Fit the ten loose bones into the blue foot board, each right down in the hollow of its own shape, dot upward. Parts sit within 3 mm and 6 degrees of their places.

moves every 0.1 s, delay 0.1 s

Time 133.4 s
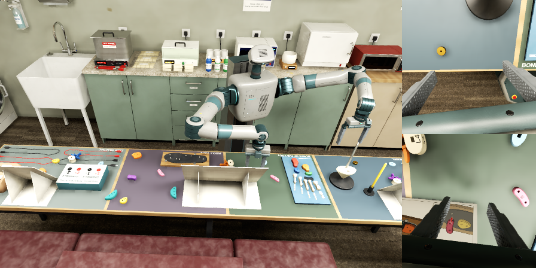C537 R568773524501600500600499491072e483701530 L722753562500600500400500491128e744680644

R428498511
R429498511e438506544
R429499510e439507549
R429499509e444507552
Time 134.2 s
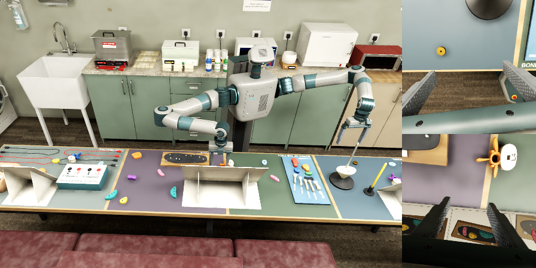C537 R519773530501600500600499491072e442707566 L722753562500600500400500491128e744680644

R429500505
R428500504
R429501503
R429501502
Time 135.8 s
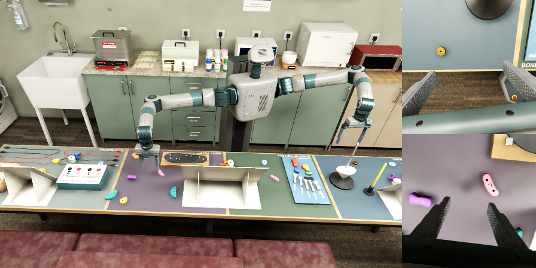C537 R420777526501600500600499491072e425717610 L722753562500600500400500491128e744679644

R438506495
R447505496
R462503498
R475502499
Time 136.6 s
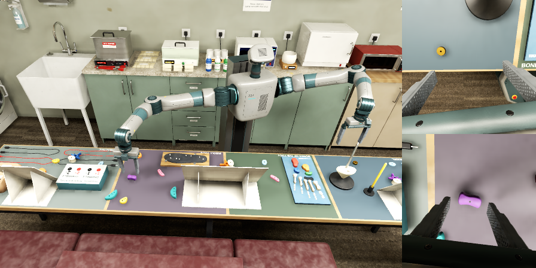C537 R397780524501600500600499491072e426715604 L722753562500600500400500491128e744679644

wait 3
R501498501
R502498501
hold
hold
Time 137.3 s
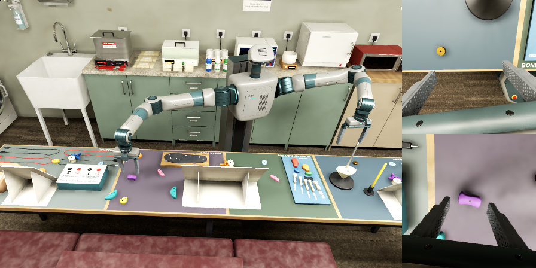C537 R398780524500600500600500491072e425715605 L722753562500600500400500491128e744679644

hold
R501507501e500504497
R502516500500499500500
R502522500
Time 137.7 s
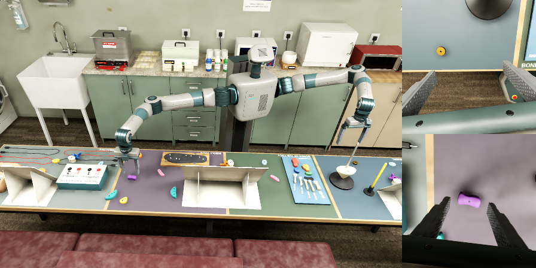C537 R398781524500600500600500491072e425715605 L722753562500600500400500491128e744679644

R501522500
R500517501
R501511501
R501504501
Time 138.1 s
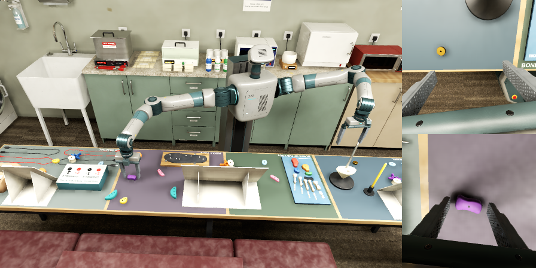C537 R398789524500600500600500492072e426716604 L721753562500600500400500491128e744680644

hold
hold
R500499501500500500460
R500499501500500500460
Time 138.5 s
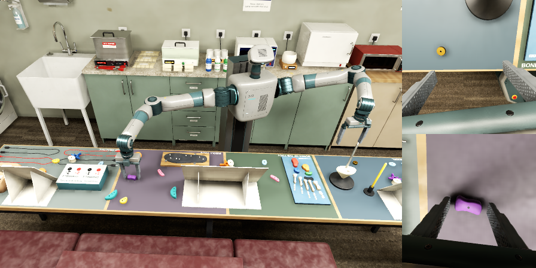C537 R398790524500600500600500492070e426716604 L722753562500600500400500491128e744680644

R500498501500500500460
R501498501500500500490
R501497501500500500490
R501492501500500500490
R500485501
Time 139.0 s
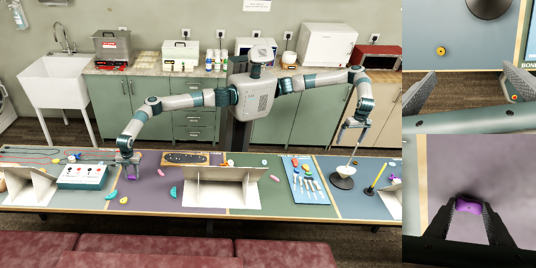C537 R398789524500600500600500492052e426716604 L722753562500600500400500491128e744680644

R500477501
R500472501
R501474501
R501480501
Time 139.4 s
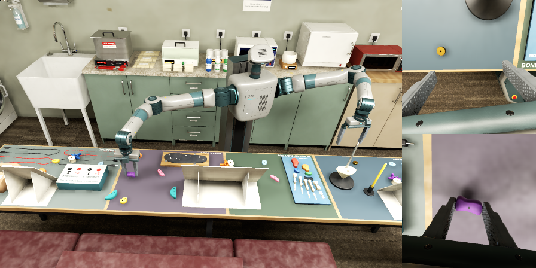C537 R398782524500600500600500492052e426716604 L722753562500600500400500491128e744680644

R501488501
hold
hold
hold
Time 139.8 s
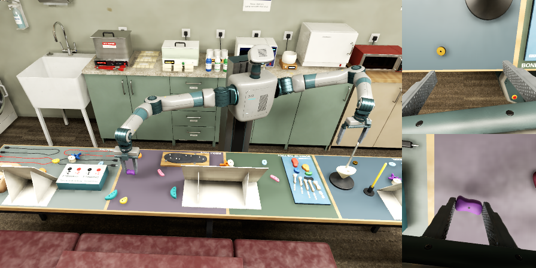C537 R398778523500600500600500492052e426715604 L722753562500600500400500491128e744680644

R512498502e500505504
R526498502
R544497503
R557496505
R565495508
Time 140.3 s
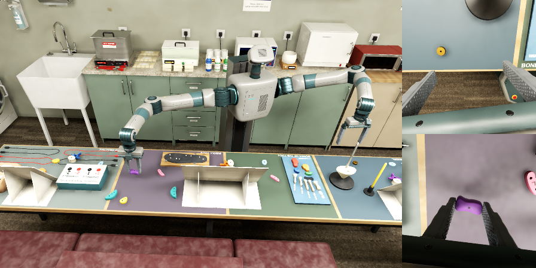C537 R408778524499600500600501492052e425717608 L721753562500600500400500491128e744680644

R569495510e499505511
R571494510
R571494511
R571494510
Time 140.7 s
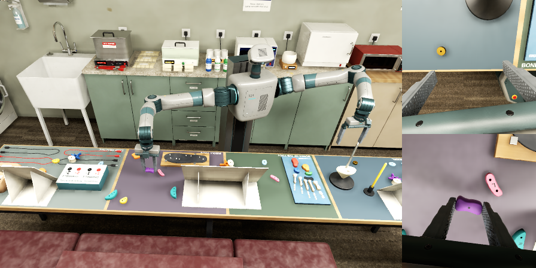C537 R428777527499600500600501492052e424718611 L722753562500600500400500491128e744679644

R571494510e501499491
R571494509500499499500e502498485
R571494509500496499500e503497480
R571494508500487499500e504496476
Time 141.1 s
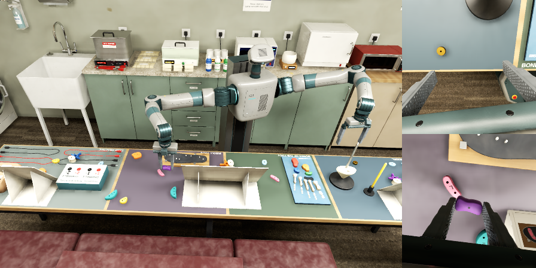C537 R455775530499600500600501492052e425717608 L722753562500600500400500491128e744680644

R572494507501477499500
R572494506501470499500
R572495505501467499500
R571496504500467499500
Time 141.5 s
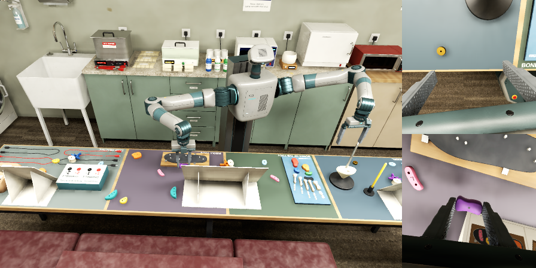C537 R480773533499600500598501519052e427714596 L722753562500600500400500491128e744680644

R571496503500467499500
R571496502501467499500
R572496501501467499500
R572497500501467499500e533485437
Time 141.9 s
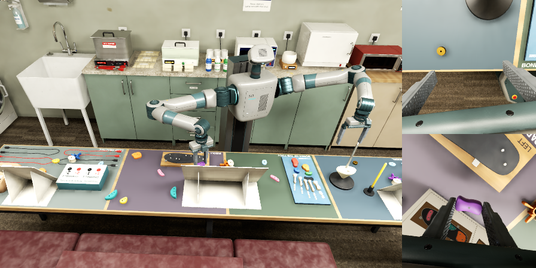C537 R501772534499600500586501551052e432711583 L722753562500600500400500491128e744680644

R571497499500467499500e540485436
R570497498500467499500e545485437
R571498498500467499500e550487438
R571499497500467499500e557486440
